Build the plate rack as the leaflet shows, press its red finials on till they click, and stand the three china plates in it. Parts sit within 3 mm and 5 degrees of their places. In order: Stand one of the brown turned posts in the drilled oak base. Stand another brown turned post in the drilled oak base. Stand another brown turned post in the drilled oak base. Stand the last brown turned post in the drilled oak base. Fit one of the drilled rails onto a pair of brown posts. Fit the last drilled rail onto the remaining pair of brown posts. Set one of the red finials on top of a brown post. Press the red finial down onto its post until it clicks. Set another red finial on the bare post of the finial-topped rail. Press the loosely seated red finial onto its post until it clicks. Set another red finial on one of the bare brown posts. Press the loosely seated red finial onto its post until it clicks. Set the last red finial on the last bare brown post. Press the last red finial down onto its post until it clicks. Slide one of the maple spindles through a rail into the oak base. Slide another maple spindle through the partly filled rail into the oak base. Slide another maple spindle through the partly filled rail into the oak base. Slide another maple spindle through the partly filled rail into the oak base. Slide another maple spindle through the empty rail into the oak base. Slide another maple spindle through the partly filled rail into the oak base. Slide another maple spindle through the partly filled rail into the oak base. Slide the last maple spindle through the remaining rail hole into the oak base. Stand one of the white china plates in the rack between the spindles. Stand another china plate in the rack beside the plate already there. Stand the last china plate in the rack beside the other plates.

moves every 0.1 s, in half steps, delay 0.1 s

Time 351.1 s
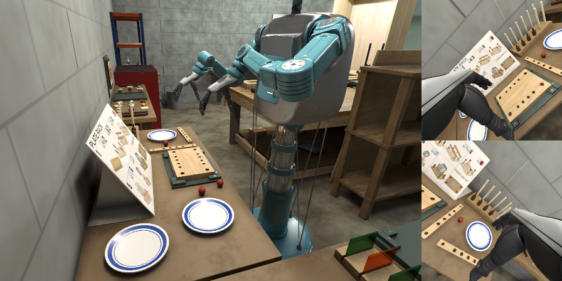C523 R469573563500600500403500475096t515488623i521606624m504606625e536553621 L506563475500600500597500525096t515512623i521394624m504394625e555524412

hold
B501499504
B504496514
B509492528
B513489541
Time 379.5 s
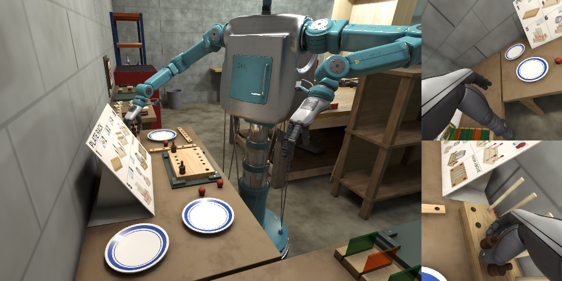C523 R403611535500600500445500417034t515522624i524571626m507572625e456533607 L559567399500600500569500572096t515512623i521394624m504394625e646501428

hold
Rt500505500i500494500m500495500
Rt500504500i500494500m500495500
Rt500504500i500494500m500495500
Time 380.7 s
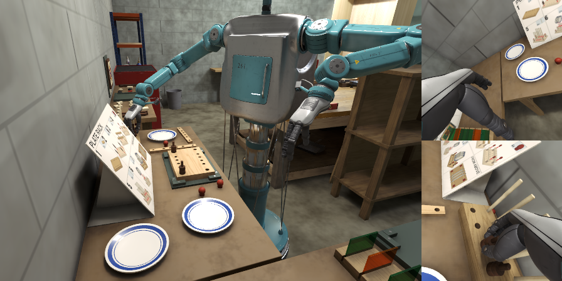C523 R403608535499600500445500417014t515532624i524560625m506562625e456531608 L559567399500600500569500572096t515512623i521394624m504394625e646501428

R516440484
R535446468500500497500t501509497i499494498m500495498
R561464448501500496500t501510497
R575480434501500496500t501511497i498494498
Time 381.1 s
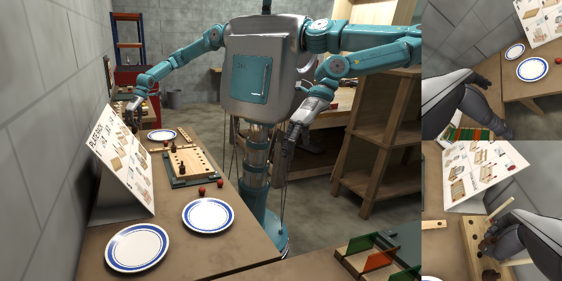C523 R411597528501600501445502417014t515532624i525559625m507562625e455527610 L559567399500600500569500572096t515512623i521394624m504394625e646501428

R581492428501500496500t501512497i498494498m499494498
R584498428501500496500
R584498428501500496500
R584500428501500493500
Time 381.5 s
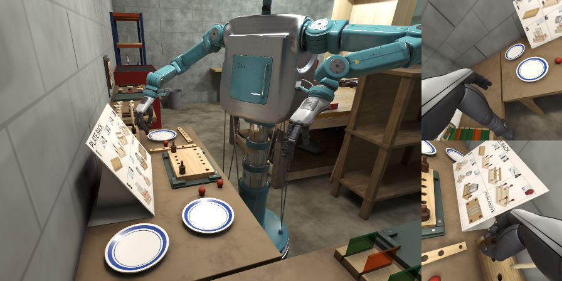C523 R429596513504600502445504417013t515532624i524559625m506561625e457538602 L559567399500600500569500572096t515512623i521394624m504394625e646501428

R582500427501500493500
R584502428503500494500
R584502428503500494500
R582500430501498496500
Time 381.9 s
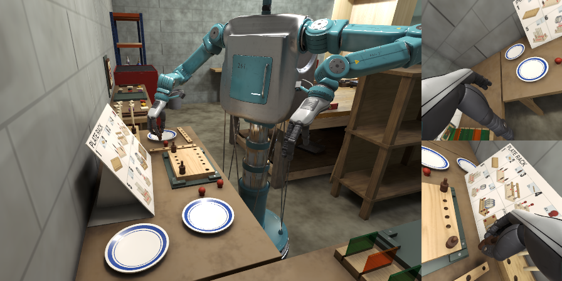C523 R447596497509600504445508417013t515532624i524559625m506561625e461550588 L559567399500600500569500572096t515512623i521394624m504394625e646501428

R581500428501498496500
R582500427501500493500
R584500428501500493500
R584500428501500496500
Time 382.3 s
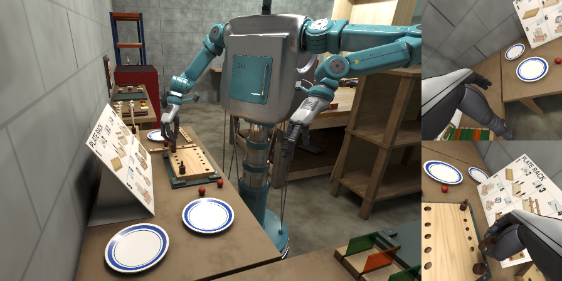C523 R465596481513599505446512417013t515532624i524559625m506561625e467558571 L559567399500600500569500572096t515512623i521394624m504394625e646501428

R582500430501500496500e534516418
R582502430501500496500e537510418
R581504428501500496500e544510420
R577516432501500496500e547508428
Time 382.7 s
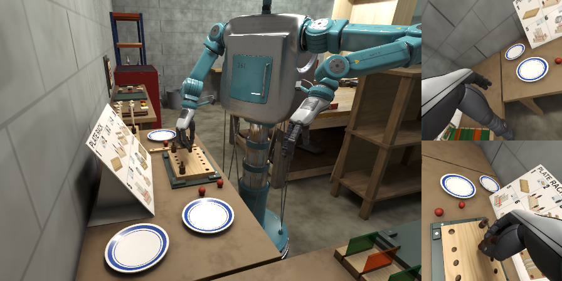C523 R483597466516598507446515417013t515532624i524559625m506561625e475561553 L559567399500600500569500572096t515512623i521394624m504394625e646501428

R569528442501500496500e545506441
R548536461
R523538480
R507528493
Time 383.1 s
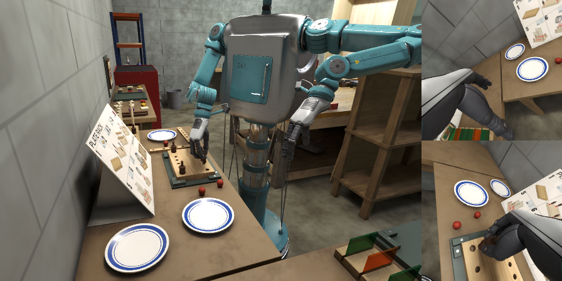C523 R494604457518598508446517417013t515532624i524559625m506561625e483562545 L559567399500600500569500572096t515512623i521394624m504394625e646501428

hold
hold
R499500501
hold
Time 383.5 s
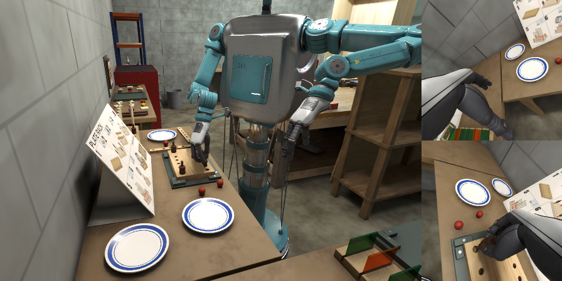C523 R494605456518598508446516417013t515532624i524559625m506561625e483562545 L559567399500600500569500572096t515512623i521394624m504394625e646501428

hold
hold
R504504501
R506508503499500499500
R506510503
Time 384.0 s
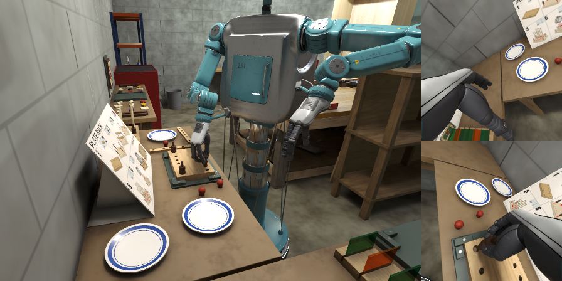C523 R495606457519598507446516417013t515532624i524559625m506561625e484563545 L559567399500600500569500572096t515512623i521394624m504394625e646501428

R504510504
R507510504
R508508503t500511496
R506508500
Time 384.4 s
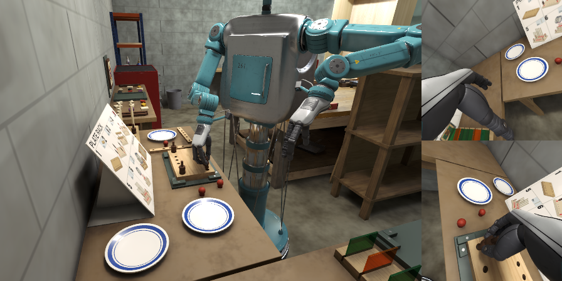C523 R496608458519598507446516417013t515532624i524559625m506561625e485563546 L559567399500600500569500572096t515512623i521394624m504394625e646501428

R503508500
R500506500
R497504500
R496502499499500501500
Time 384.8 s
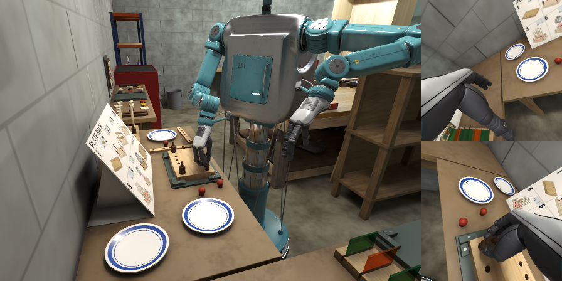C523 R496610457519598507446516417013t514532624i524559625m506561625e485564546 L559567399500600500569500572096t515512623i521394624m504394625e646501428

R496502499499500504500
R501500501497500508500
R507500504494500514500
R510500504491500517500
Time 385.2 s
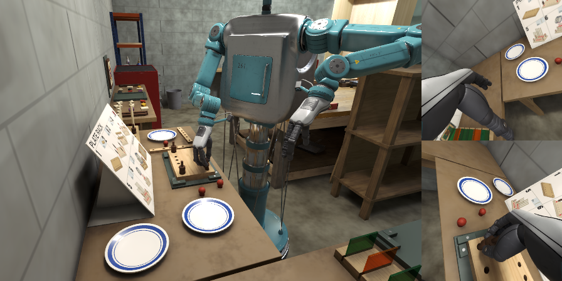C523 R496610458513599504445510417013t514532624i524559625m506562625e486564547 L559567399500600500569500572096t515512623i521394624m504394625e646501428

R510502504491500517500
R508504503493500516500
R507504504496500513500
R506506503
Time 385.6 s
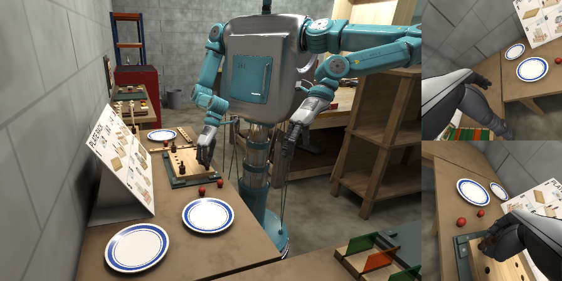C523 R497610458501600499445500417013t514532623i524559625m506562625e488566549 L559567399500600500569500572096t515512623i521394624m504394625e646501428

R501510501
R500514500500500500500
R501514501
R501512501
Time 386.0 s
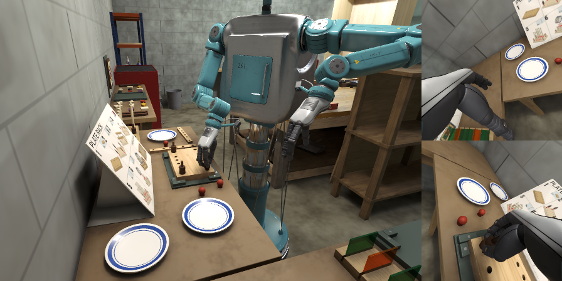C523 R498612458500600498445499417013t514532623i524559625m506562625e489566550 L559567399500600500569500572096t515512623i521394624m504394625e646501428

R499512501t502511497m500493497
R499510501
hold
hold
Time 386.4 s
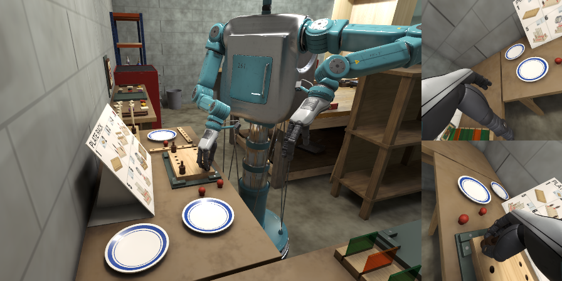C523 R498614458500600498445499417013t515532624i524559625m506561625e489566550 L559567399500600500569500572096t515512623i521394624m504394625e646501428

Rt501508498i499495499m500495498
Rt500503499i500498499m500498499
Rt500499500i500501500m500501500
Rt500499500m500501500
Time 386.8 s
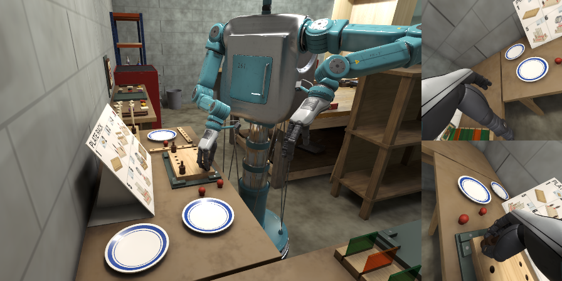C523 R498614458500600498445499417015t515531624i524560626m506562625e489566550 L559567399500600500569500572096t515512623i521394624m504394625e646501428

Rt500498500i499502500m500502500
Rt500498500i500502500m500502500
Rt500494500i500507500m500506500
Rt500496500i500508499m500505500
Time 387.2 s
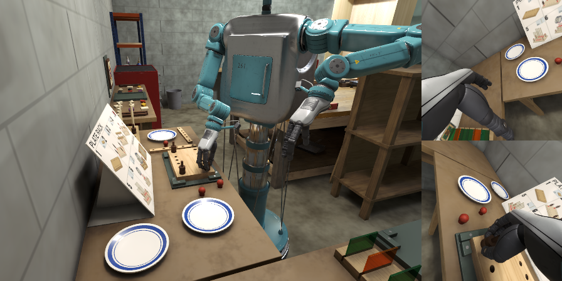C523 R497614458500600499445499417022t514528624i524564626m506566625e489566550 L559567399500600500569500572096t515512623i521394624m504394625e646501428

hold
Ri500502500
R501496499t501499501
R501474499
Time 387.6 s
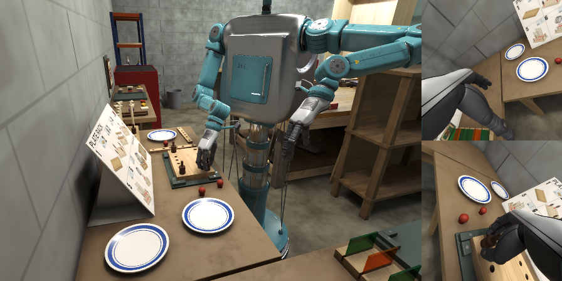C523 R498614458500600499445499417029t515525624i524570625m506569625e489566550 L559567399500600500569500572096t515512623i521394624m504394625e646501428

R500448500t501496501i500502500m500503500e486492494
R499426504t500497500e480490491
R494414511
R484418535500504500500
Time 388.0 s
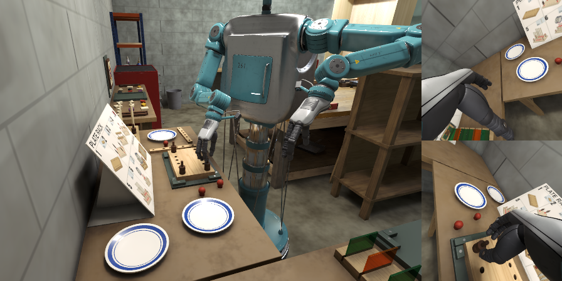C523 R497599459500600498445499417035t515522625i524572625m506572625e486565549 L559567399500600500569500572096t515512623i521394624m504394625e646501428

R476432561500508500500
R467456581501512501500
R462474592503518500500
R460488596503522500500e479500578
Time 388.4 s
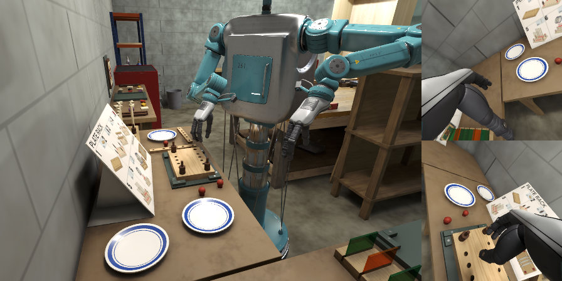C523 R491588475500600498438499422035t515522624i524572625m506572625e481565560 L559567399500600500569500572096t515512623i521394624m504394625e646501428

R460496599503522500500e479496583
R460502599501524501500e486494588
R459504597501526501500e491490590
R454504596503528500500e490482592
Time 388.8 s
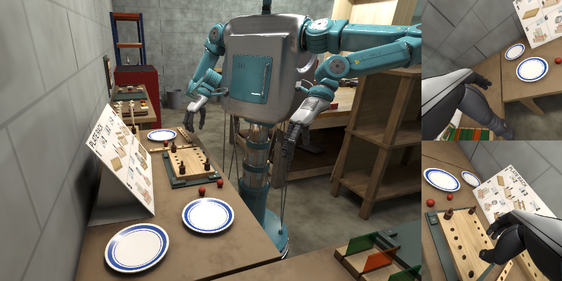C523 R482588496500600498425499434035t515522624i524572625m506572625e478564579 L559567399500600500569500572096t515512623i521394624m504394625e646501428

R452506593501528499500e487474589
R445506589500530500500e486466588
R436504583501530501500
R429504576503530500500
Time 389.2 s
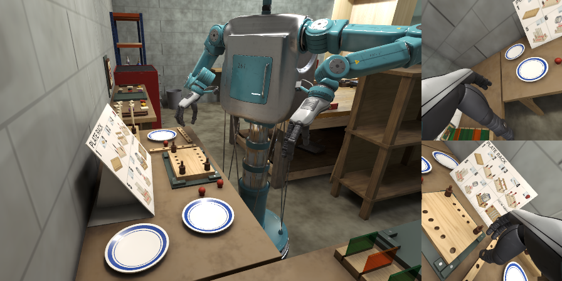C523 R470589516500600499412499452035t515522624i524572625m506572625e475556598 L559567399500600500569500572096t515512623i521394624m504394625e647501428

R423504571503530500500
R416504563501528501500
R411504555501528501500e476448544
R407504548500530500500e474454528
